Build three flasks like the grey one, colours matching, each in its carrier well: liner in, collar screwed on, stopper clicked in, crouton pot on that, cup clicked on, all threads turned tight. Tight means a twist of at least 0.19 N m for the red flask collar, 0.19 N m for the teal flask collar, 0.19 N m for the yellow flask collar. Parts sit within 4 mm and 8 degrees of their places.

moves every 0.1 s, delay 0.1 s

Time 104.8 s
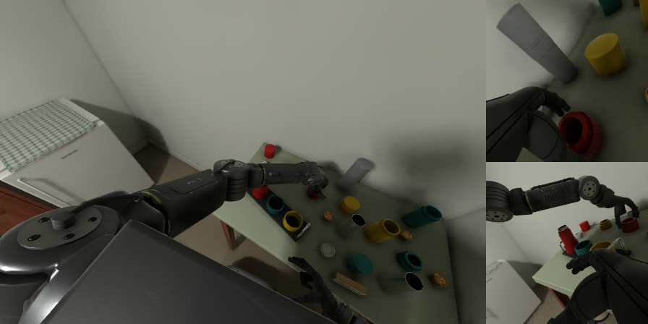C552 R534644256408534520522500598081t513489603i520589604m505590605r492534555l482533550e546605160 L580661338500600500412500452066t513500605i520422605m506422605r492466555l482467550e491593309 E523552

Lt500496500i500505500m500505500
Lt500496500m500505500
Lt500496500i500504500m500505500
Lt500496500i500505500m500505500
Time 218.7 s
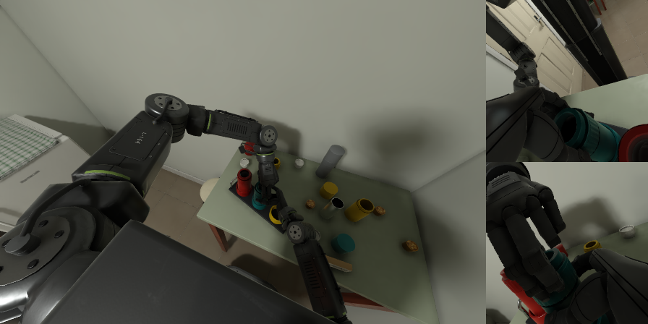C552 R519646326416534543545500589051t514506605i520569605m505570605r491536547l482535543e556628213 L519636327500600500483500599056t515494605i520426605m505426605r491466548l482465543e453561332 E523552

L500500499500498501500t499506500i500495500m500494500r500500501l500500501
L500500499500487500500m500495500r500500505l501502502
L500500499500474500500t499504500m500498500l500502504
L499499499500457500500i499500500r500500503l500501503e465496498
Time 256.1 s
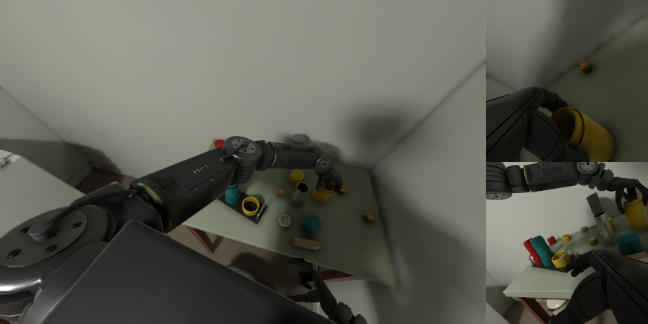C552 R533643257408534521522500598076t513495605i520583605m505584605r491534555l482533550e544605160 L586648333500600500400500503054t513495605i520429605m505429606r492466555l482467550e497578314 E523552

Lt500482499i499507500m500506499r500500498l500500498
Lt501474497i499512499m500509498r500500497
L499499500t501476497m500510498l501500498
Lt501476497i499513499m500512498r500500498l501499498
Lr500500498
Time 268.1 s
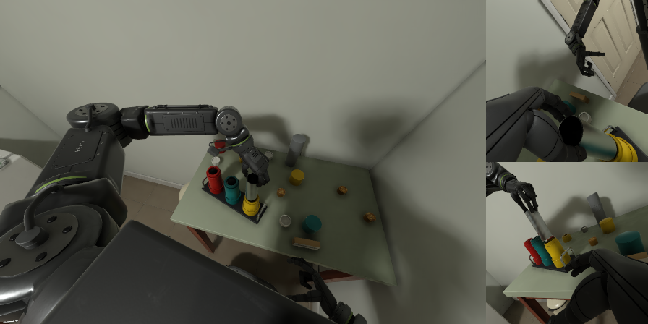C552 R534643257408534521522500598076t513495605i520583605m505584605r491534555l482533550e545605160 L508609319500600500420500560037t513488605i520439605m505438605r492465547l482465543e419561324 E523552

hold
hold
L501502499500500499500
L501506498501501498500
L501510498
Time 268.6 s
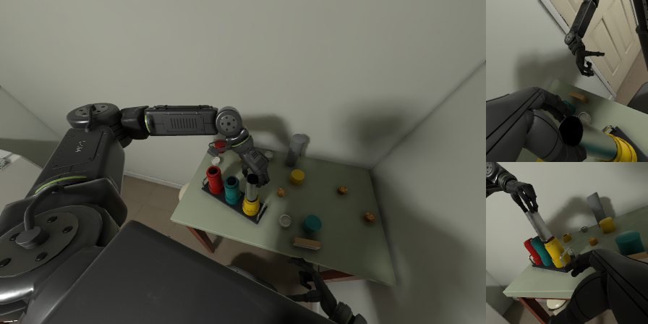C552 R534643257408534521522500598076t513495605i520583605m505584605r491534555l482533550e545605160 L508610319500600500420500560037t513488605i520439605m505438605r492465547l482465543e419562324 E523552

L500512498
L500512499
L500512499
L500509499
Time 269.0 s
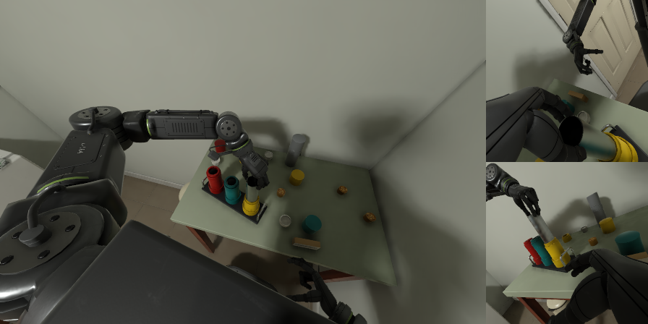C552 R534643257408534521522500598076t513495605i520583605m505584605r491534555l482533550e545605160 L508613319502600501421501561037t513488605i520439605m505438605r492465547l482465543e418563324 E523552

hold
hold
hold
hold
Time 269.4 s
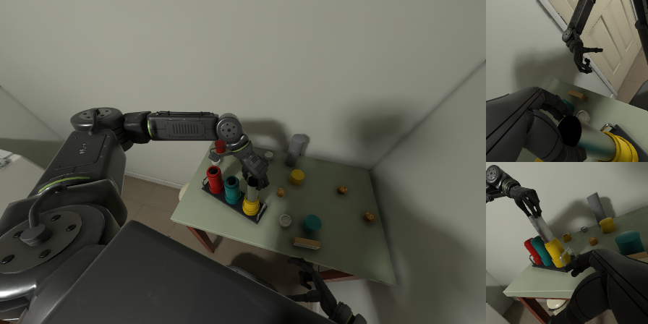C552 R534643257408534521522500598076t513495605i520583605m505584605r491534555l482533550e545605160 L509614320502600501421501561037t512489604i520439605m505439605r492465547l482465543e419564324 E523552

hold
L500501499t501491499i499504499m500504499
L500500499t500501500i500501500m500501500
L500499499i500499500m500499500
L500498500t500501500i500498500m500498500
L499493500498500498500t500501500i500497500m500497500
L499488500496500497500t500502500i500497500m500497500
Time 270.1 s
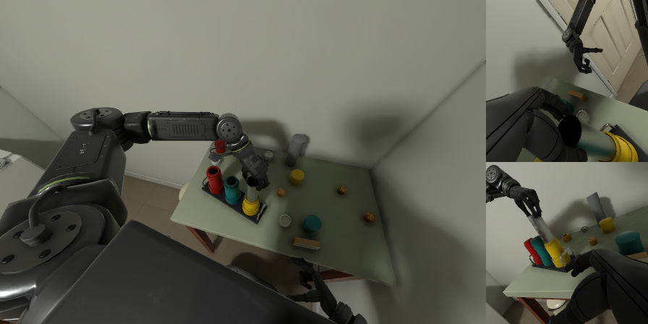C552 R534643257408534521522500598076t513495605i520583605m505584605r491534555l482533550e545605160 L509614319502600501421501561041t512491604i520438605m505437605r492465547l482465543e419564324 E523552

L499484499495500496500t500504500i500494500m500494500r500501503l500500501
L499483499495500496500t500495500i500502500m500503500r500501508l501502507
L500488499497501497500t500489500i500509500m500510500
L500493499t500487500i500512500m500512500
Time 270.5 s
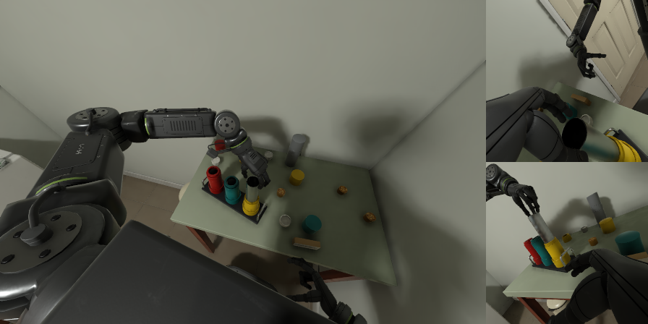C552 R534643257408534521522500598076t513495605i520583605m505584605r491534555l482533550e545605160 L508611319505600497421506561047t512493604i520433605m505433605r492466550l482466545e417564323 E523552

Lt500488500i500511500m500511500
Lt500489500i500504500m500505500
Lt500496500i500504500m500503500
Lt500496500
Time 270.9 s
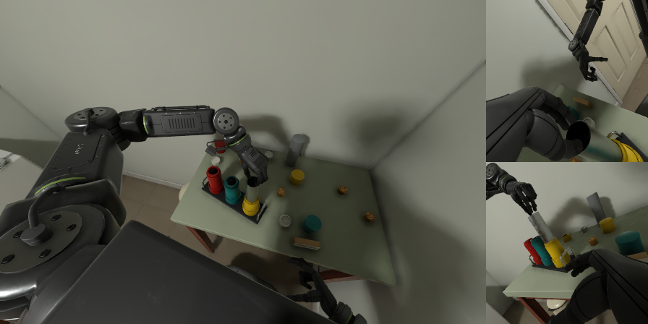C552 R534643257408534521522500598076t513495605i520583605m505584605r491534555l482533550e545605160 L508609319506600495421508561018t512477605i520446605m505447605r492466555l483467550e417563323 E523552

Lt501498499m500502499
Lt501493498i499503499m500504498r500500499l500500499
Lt500498500i499500500m500501500r500501500l499500500
Lt500494499i499502500m500502500r500500499l500500499
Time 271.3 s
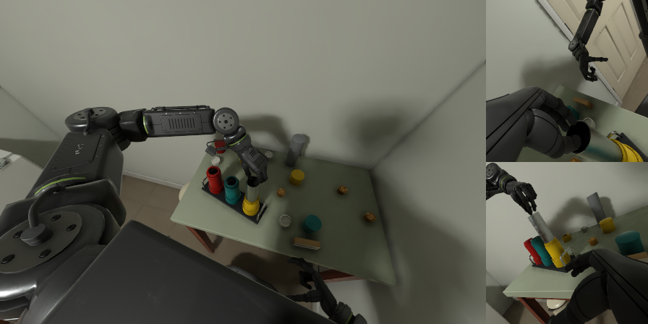C552 R534643257408534521522500598076t513495605i520583605m505584605r491534555l482533550e545605160 L508609319506600495421508561011t513473604i520449605m505449604r492466555l482467550e417563323 E523552

Lt501491497i500504499m500504499r500500498l500500498
Lt500502501i501499501m500498501r500500501l500500501
Li501498501m500497501
Lt499507502
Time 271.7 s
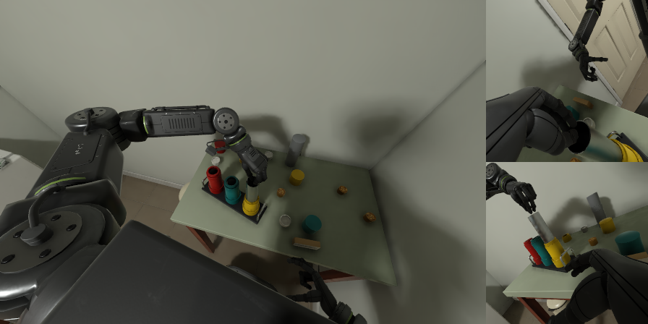C552 R534643257408534521522500598076t513495605i520583605m505584605r491534555l482533550e545605160 L508609319506600495421508561002t513466602i519451605m505452604r492466554l482467549e417563323 E523552

L499502499i500499500
L498507500
L497511501
L497513501
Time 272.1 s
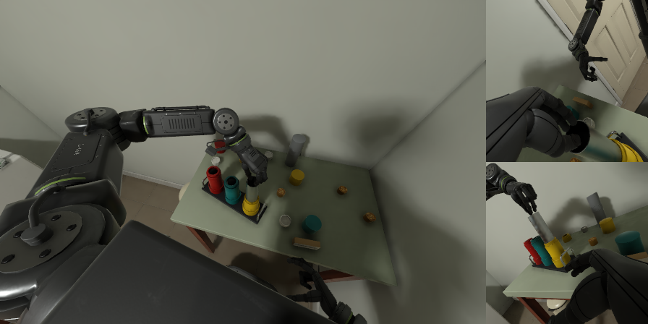C552 R534643257408534521522500598076t513495605i520583605m505584605r491534555l482533550e545605160 L508610319506600495421508561012t513473604i520449605m505449605r492466556l482467550e417564323 E523552

L498513501
L499513500
L499515500
L499518500t500505501m501495502
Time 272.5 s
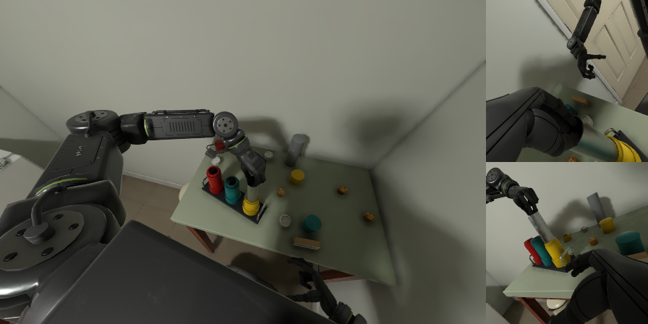C552 R534643257408534521522500598076t513495605i520583605m505584605r491534555l482533550e545605160 L508613320507600495421508561006t513469603i520449605m505452603r492466556l482467550e417565323 E523552

L499522500e502505500
L498525501t500508502i500498500m501495503
L497525502t500510503m500494504
L497526502t500512503
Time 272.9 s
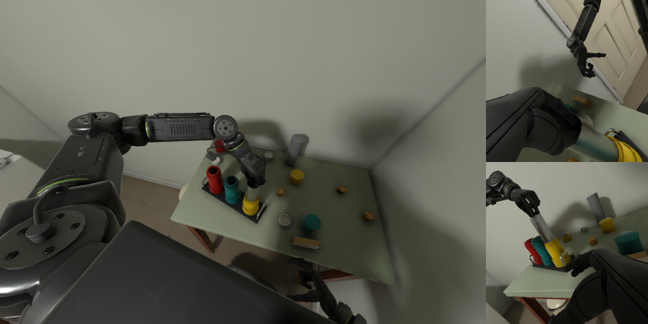C552 R534644257408534521522500598076t513495605i520583605m505584605r491534555l482533550e545605161 L508615320508600496421509561004t513466603i520449605m505451603r492466556l482467550e416566324 E523552

L497526502t500514503
L497527501t500515503m500494503
L497529501t500517503
L497531501t501518503i501499501m501493504
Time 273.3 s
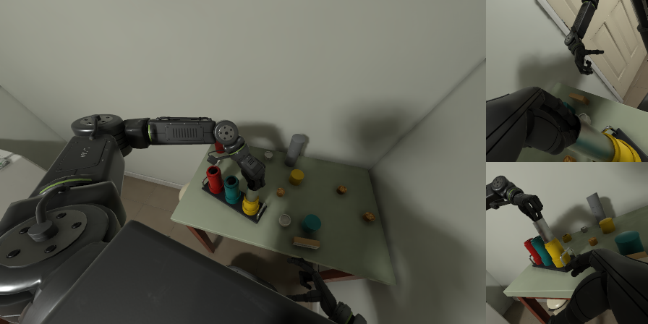C552 R534644257408534521522500598076t513495605i520583605m505584605r491534555l482533550e545605161 L508619321508600495421509561004t512466603i519449605m505450604r492466556l482467550e417568323 E523552

L497532502t501519503
L497534502t501520503m501491504
L497534502t501520503m501490505
L497535501t501521503m500489505
